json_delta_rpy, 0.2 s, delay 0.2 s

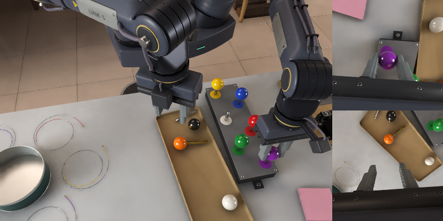R 557 -215 202, -2 6 -100, 70 71 3, 45. L 674 -7 86, 10 -5 -99, -18 -98 3, 34. Camera 870 -350 664, -56 22 -80, 37 93 0

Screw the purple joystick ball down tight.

{"right": {"position": {"x": 0.0, "y": 0.1, "z": 0.0}}, "left": {"position": {"x": 0.0, "y": -0.1, "z": -0.7}, "rotation": {"roll": 2.5, "pitch": -0.1, "yaw": -23.5}, "grip": 0.00}}
